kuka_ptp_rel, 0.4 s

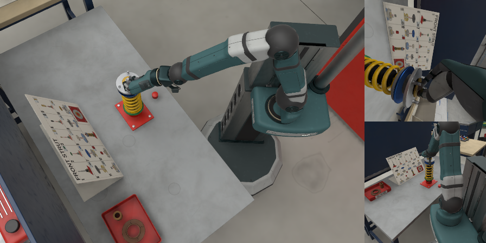R joints 93 19 115 -17 -64, 5 -623 296, -57 -57 -59, 69 -73 4, 6, tips 12 30 124, 17 57 123, 7 45 62. Torso joints 576. Base. Camera 617 -457 1372, -39 4 -92, -3 100 6

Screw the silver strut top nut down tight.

PTP_REL {A1 0.25, A2 0.02, A3 -0.04, A4 0.03, A5 0.01}
GRIP(0.0)
SET_index({index_x -0.1, index_y 1.1, index_z 1.3})
SET_base({forward 44.5, left -1.5, turn_left -3.97})
